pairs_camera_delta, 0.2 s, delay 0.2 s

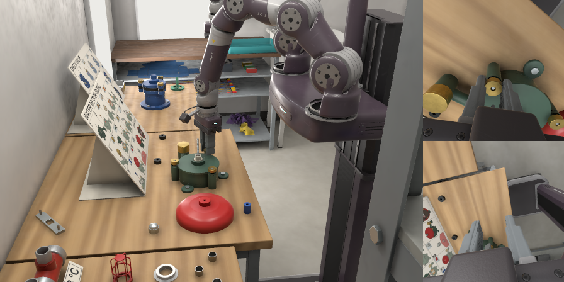R 24 -297 1512, 1 90 44, 100 -4 7, 35. L -13 26 1380, 0 90 43, 49 37 -79, 24. Base. Camera 1545, -1 -90 -43

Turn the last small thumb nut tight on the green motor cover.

R: position x=+0 y=+0 z=+0 | L: position x=+0 y=+1 z=+0 rotation rx=+0.0 ry=+0.5 rz=+0.2 grip=+15 | base forward=+0 left=+0 turn_left=+0.0
